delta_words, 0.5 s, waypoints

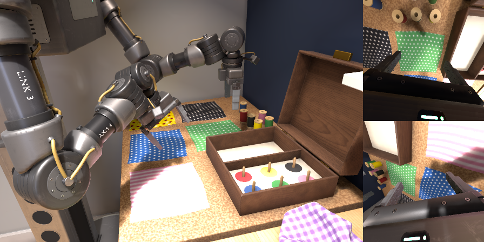R -50 358 660, 41 89 21, -73 46 -51, 110. L 158 323 810, 0 100 0, 5 0 -100, 110. Camera 461, -3 44 90, 100 6 0

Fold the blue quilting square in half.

R left 78 down 32 near 35 tipnear 5 cw 18 tipleft 19 L left 1 down 2 away 1 tipaway 0
